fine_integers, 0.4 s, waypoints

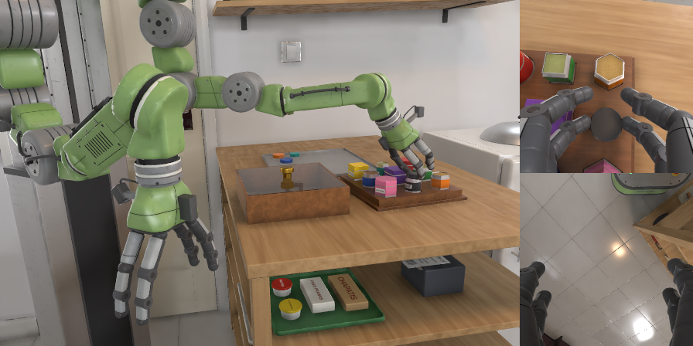R 451 -266 927, 0 0 -100, -1 100 0, 126, tips 18 -74 147, 18 74 147, -18 74 147, -18 -74 147. L 659 443 935, 40 41 -82, 72 -70 0, 28, tips 18 22 147, 18 -22 146, -18 -24 147, -18 25 147. Base. Camera 830 -648 1226, -49 83 -27, 87 50 -4
45144,-26633,92713,143,-31404,56,12610,1843,-7384,14667,1842,7365,14673,-1842,7365,14673,-1842,-7365,14673,65854,44262,93454,-25698,-10815,-8162,2827,1843,2235,14656,1842,-2192,14625,-1842,-2441,14708,-1842,2480,14687,0,0,0

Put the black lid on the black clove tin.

45101,-26606,92749,-2,-31406,-7,12610,1843,-7381,14669,1842,7362,14675,-1842,7362,14675,-1842,-7362,14675,65954,44088,93054,-27272,-7950,-8668,2838,1843,2311,14663,1842,-2225,14634,-1842,-640,14105,-1842,874,14187,13,33,7
